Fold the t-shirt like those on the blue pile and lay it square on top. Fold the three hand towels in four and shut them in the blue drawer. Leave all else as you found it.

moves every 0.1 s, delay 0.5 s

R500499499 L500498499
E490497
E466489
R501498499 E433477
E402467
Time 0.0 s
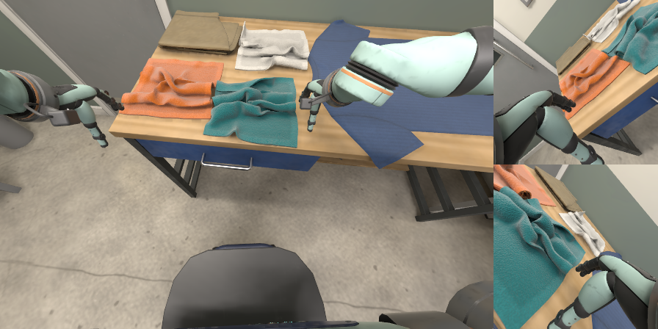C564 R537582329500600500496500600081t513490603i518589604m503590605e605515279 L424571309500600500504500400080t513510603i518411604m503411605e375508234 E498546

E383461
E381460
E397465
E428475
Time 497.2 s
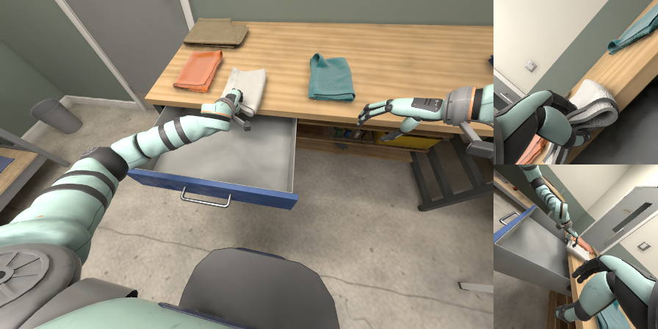C561 R570581318480597515423475559052t513507605i518571605m503571605e627559234 L484604369509588547483548414026t513476605i518437605m503438606e408581297 E512546

Lt500496500
Lt500496500
Lt500496500
Lt500495500
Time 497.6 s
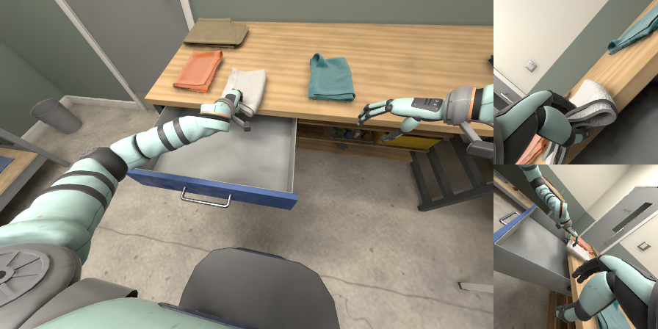C561 R570581318480597515423475559052t513507605i518571605m503571605e627559234 L484604368509588547483548414022t513472604i518436605m503438606e407581296 E512546

Lt500495499
Lt500494499
Lt500494499
L500499500m500501500
Lt500495499i500501500
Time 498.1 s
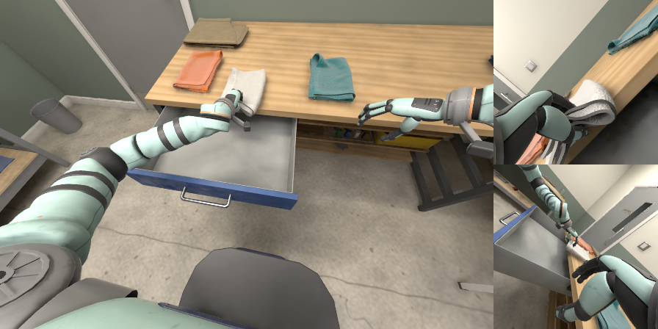C561 R570581318480597515423475559052t513507605i518571605m503571605e627559234 L484604368509588547483548414019t513469605i518436605m503438606e407581296 E512546

Lt500494499i500501500
Lt500493499i500502500m500503499
Lt502482492i500512498m500508498
Lt504469481i499523494m501514495
Lt506461474i499529490m501519493
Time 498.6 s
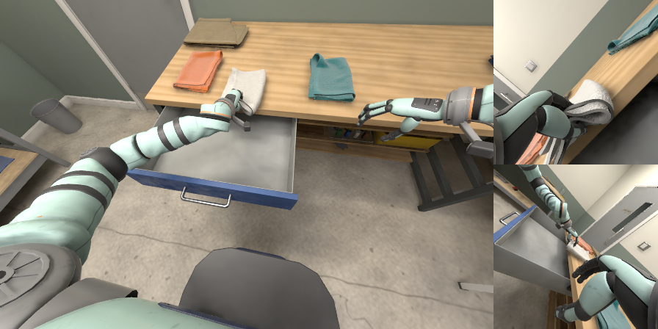C561 R570581318480597515423475559052t513507605i518571605m503571605e627559234 L484604368509588547483548414016t513465605i518435605m503437606e408581296 E512546

Lt506464476
hold
Lt507466477
L499496497m500519494
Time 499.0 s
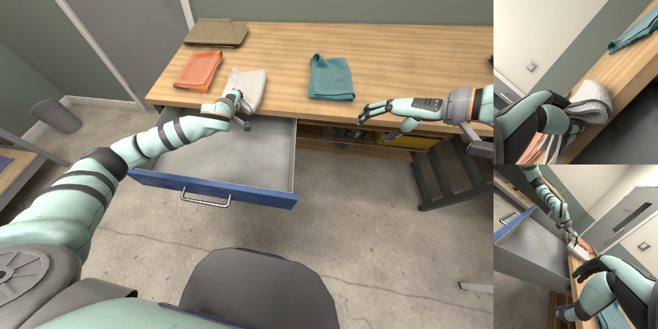C561 R570581318480597515423475559052t513507605i518571605m503571605e627559234 L484604368509588547483548414011t512460604i518436605m503437606e408581296 E512546

L498492495500501500500
L497486494
L497479492e496491503
L496475490e496489503
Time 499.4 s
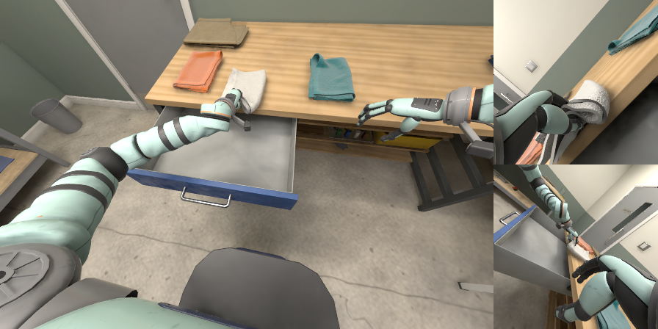C561 R570581318480597515423475559052t513507605i518571605m503571605e627559234 L484603368509588547483548414006t511457603i516438605m504437606e408581297 E512546

L495474489e495490502
L494474489e495491502
L493474489e495491502
L492474488e494490501
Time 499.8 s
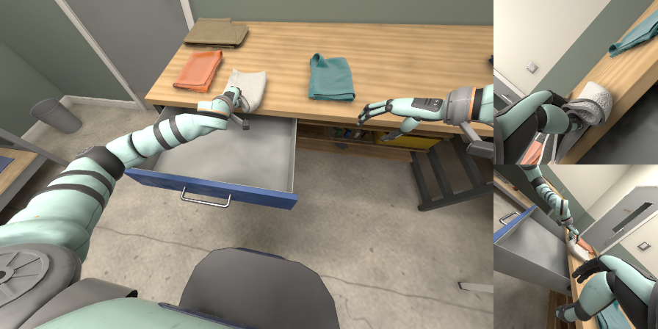C561 R570581318480597515423475559052t513507605i518571605m503571605e627559234 L484599366510588547483548414006t511457603i516438605m503437606e406580296 E512546

L491474488e493489500
L490475488e492488500
L489475489
L489475490
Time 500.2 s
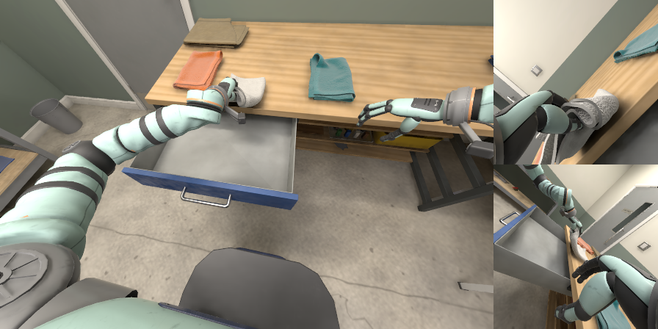C561 R570581318480597515423475559052t513507605i518571605m503571605e627559234 L481588362510588547483548414006t511457603i516439605m503437606e403576297 E512546

L488475491
L488475491
L488474492
L488475494
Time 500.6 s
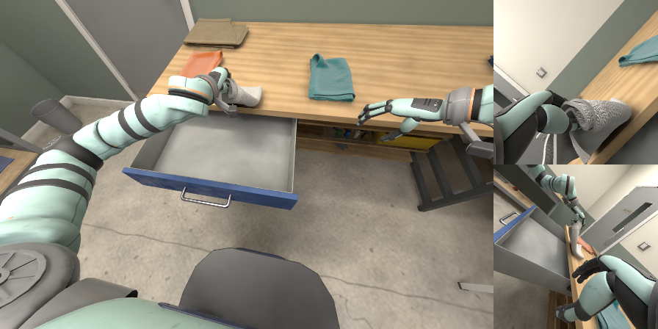C561 R570581318480597515423475559052t513507605i518571605m503571605e627559234 L478578357510588547483548414006t511457603i516439605m503437606e400571297 E512546

L489477495
L491481496
L493485497
L496490498
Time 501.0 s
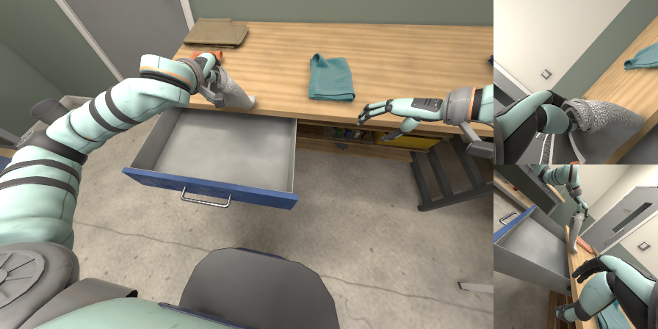C561 R570581318480597515423475559052t513507605i518571605m503571605e627559234 L473567353510588547483548414006t511457603i516439605m503437606e395565296 E512546

L498495498
hold
L500499499501500500500
hold
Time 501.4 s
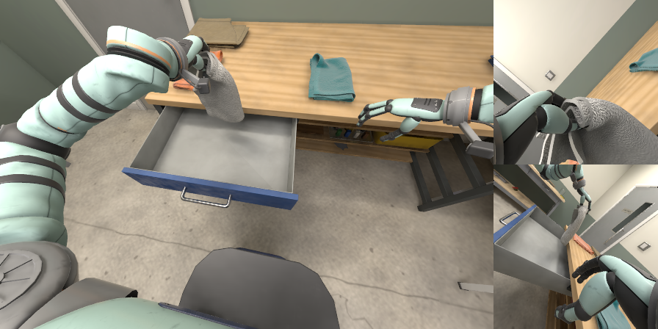C561 R570581318480597515423475559052t513507605i518571605m503571605e627559234 L468559352510588547483548414006t511457603i516439605m503437606e392558295 E512546

hold
hold
hold
hold
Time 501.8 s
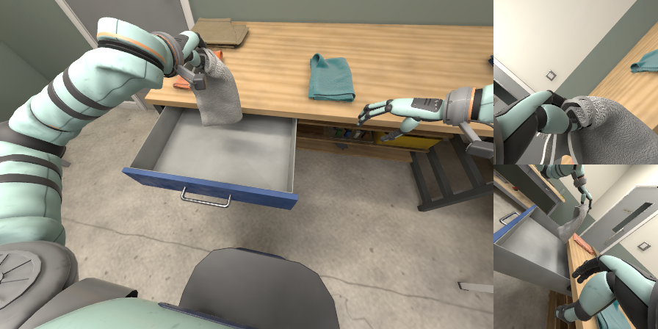C561 R570581318480597515423475559052t513507605i518571605m503571605e627559234 L468557351510588547483548414006t511457603i516439605m503437606e391557295 E512546

hold
hold
hold
hold
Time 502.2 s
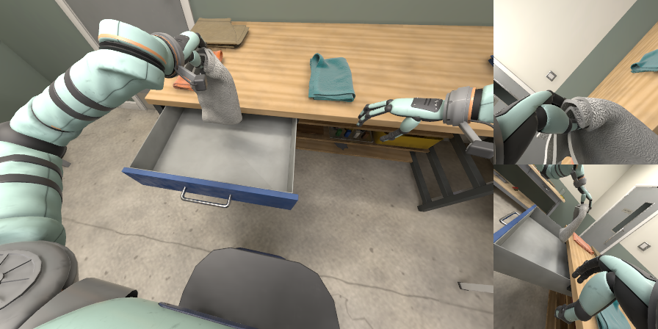C561 R570581318480597515423475559052t513507605i518571605m503571605e627559234 L468557351510588547482548414006t511457603i516439605m503437606e391557295 E512546

hold
hold
hold
hold
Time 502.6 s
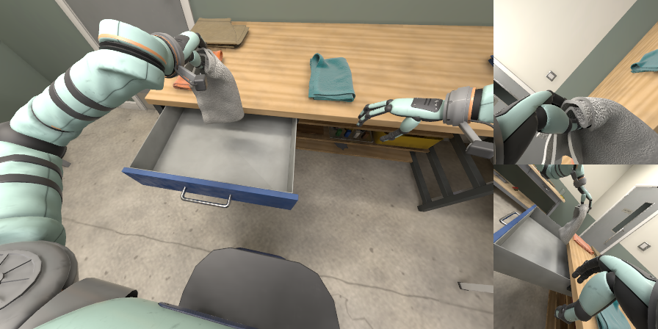C561 R570581318480597515423476559052t513507605i518571605m503571605e627559234 L468557351510588547482548414006t511457603i516439605m503437606e391557295 E512546

hold
hold
hold
hold
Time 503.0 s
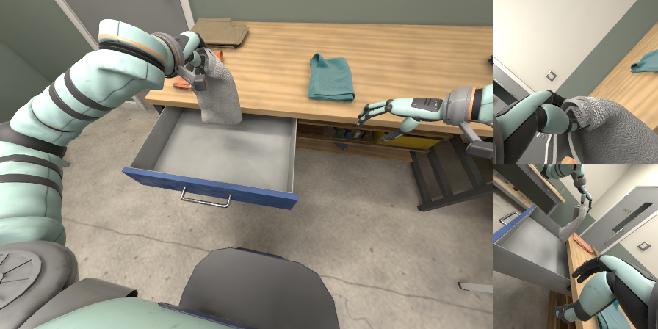C561 R570581318480597515423475559052t513507605i518571605m503571605e627559234 L468557351510588547482548414006t511457603i516439605m503437606e391557295 E512546

hold
hold
hold
hold
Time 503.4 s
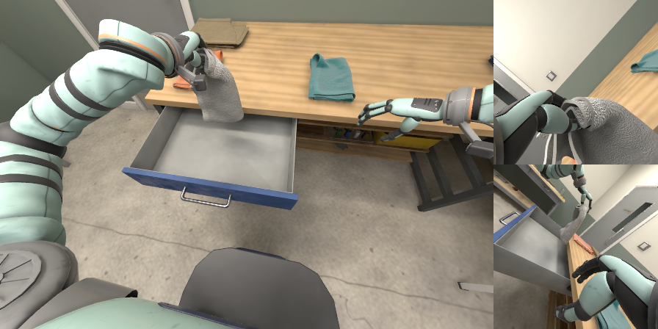C561 R570581318480597515423475559052t513507605i518571605m503571605e627559234 L468557351510588547482548414006t511457603i516439605m503437606e391557295 E512546

hold
hold
hold
L499503501
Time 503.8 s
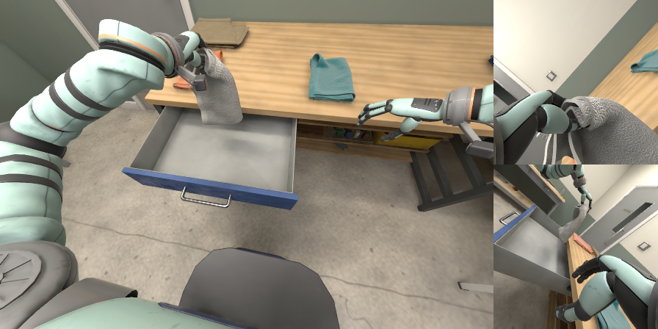C561 R570581318480597515423475559052t513507605i518571605m503571605e627559234 L468557351510588547482548414006t511457603i516439605m503437606e391557295 E512546

L499508504
L500512506500499500500
L501515507
L501520508
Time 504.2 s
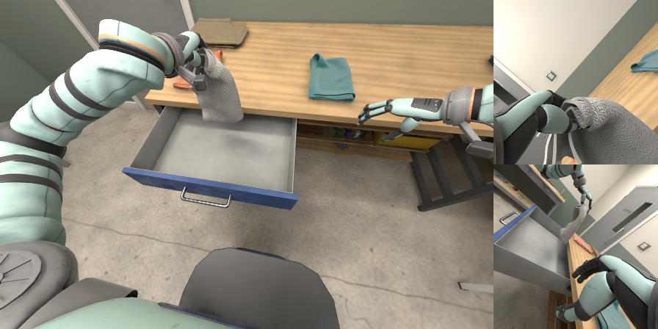C561 R570581318480597515423475559052t513507605i518571605m503571605e627559234 L468557351510588547482548414006t511457603i516439605m503437606e391557295 E512546

L501524509
L501528510e502515497
L501532511e502515496
L501533509
